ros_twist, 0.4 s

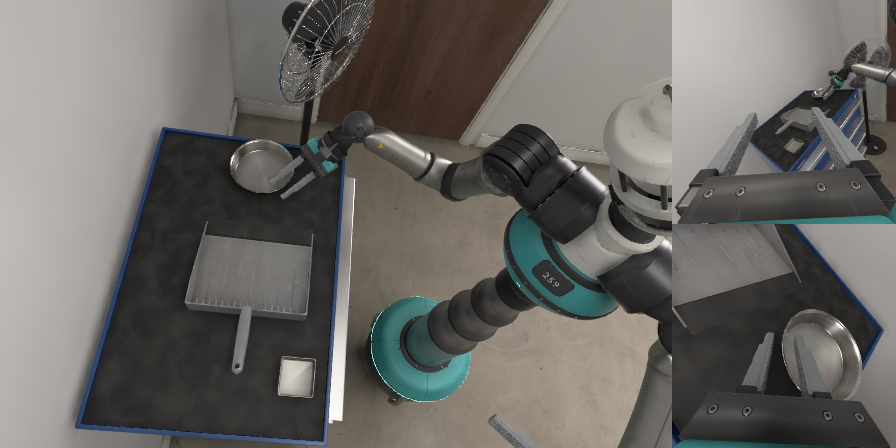R 247 -523 37, 75 -20 -64, 1 -95 31, 30. L 387 78 317, 10 -99 -7, -95 -7 -31, 80. Camera 603 -122 958, -38 -24 -89, -74 65 14

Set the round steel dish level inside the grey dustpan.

right_twist: {linear: {x: 0.000, y: -0.001, z: -0.001}, angular: {x: 0.00, y: 0.00, z: 0.00}}
right_gripper: {position: 0.000}
left_twist: {linear: {x: 0.000, y: 0.000, z: 0.000}, angular: {x: 0.00, y: 0.00, z: 0.00}}
left_gripper: {position: 0.080}
